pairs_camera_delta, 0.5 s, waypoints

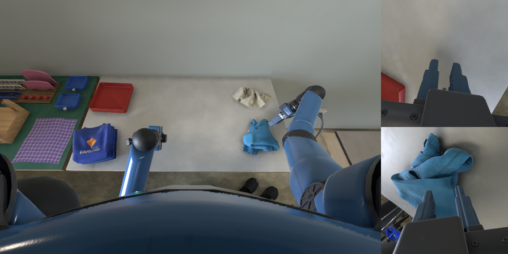R 446 -21 847, -47 57 67, 76 -12 64, 33. L -141 47 723, 2 3 100, -4 100 -3, 20. Base. Camera 814, 0 -47 -88

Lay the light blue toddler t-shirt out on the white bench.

R: position x=-14 y=+15 z=+18 rotation rx=-0.3 ry=-0.9 rz=+0.5 | L: position x=+0 y=+0 z=+0 | base forward=+0 left=+0 turn_left=+0.0
